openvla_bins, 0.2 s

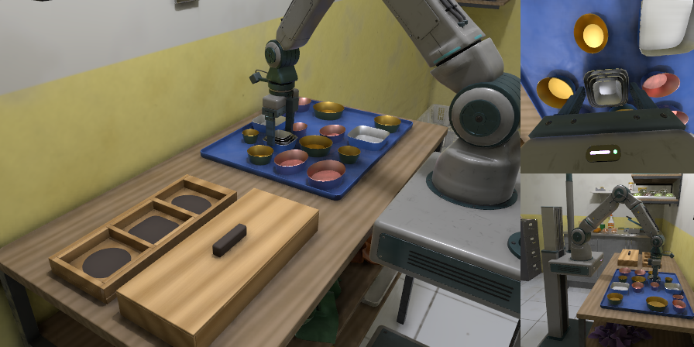R 55 -104 1241, 0 88 48, 56 -40 73, 83. Base. Camera 540, 0 -88 -48

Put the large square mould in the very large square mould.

128 128 128 128 128 128 164 128 128 128
